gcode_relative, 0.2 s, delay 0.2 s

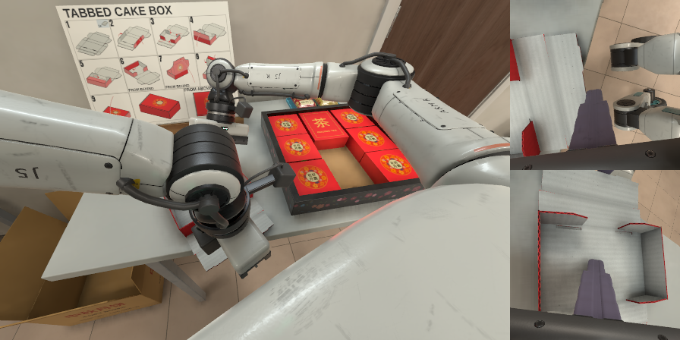R 427 -104 18, -41 40 -82, 12 91 39, 0. L 259 -87 19, 1 -9 -100, -100 -6 0, 0. Base. Head -32 48. Camera 136 -41 402, 57 -35 -74, -53 -85 0

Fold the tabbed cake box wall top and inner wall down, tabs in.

T2 G91 G1 X8.3 Y0.7 Z10.7 A-1.0 B5.8 C0.1 S0.0
